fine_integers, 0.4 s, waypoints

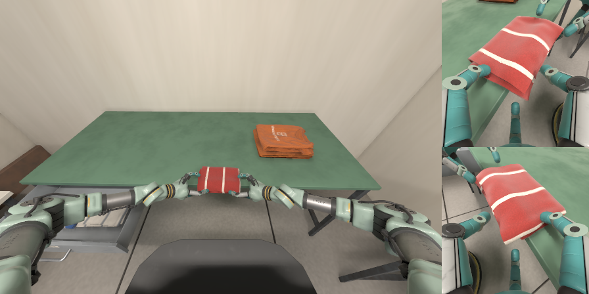R 518 -87 814, 48 70 -53, 64 -69 -32, 94, tips 0 -55 147, 48 28 147, -48 27 146. L 527 109 813, 48 -69 -53, -65 -69 31, 94, tips 0 55 146, 48 -28 147, -48 -28 146. Base. Head 0 42. Camera 110 0 1462, 74 0 -67, 0 -100 0
51813,-8695,81370,-22231,-6527,-10020,9421,0,-5506,14673,4766,2763,14675,-4786,2743,14633,52718,10897,81302,22250,-6656,10056,9442,0,5510,14643,4774,-2775,14668,-4798,-2752,14623,0,0,0,14,7331

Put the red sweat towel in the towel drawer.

52284,-5515,81428,-22241,-6516,-10022,9484,0,-5533,14673,4795,2789,14674,-4821,2751,14633,53132,6838,81363,22252,-6659,10064,9504,0,5536,14643,4802,-2801,14667,-4827,-2771,14622,6,-21,-1,18,7331
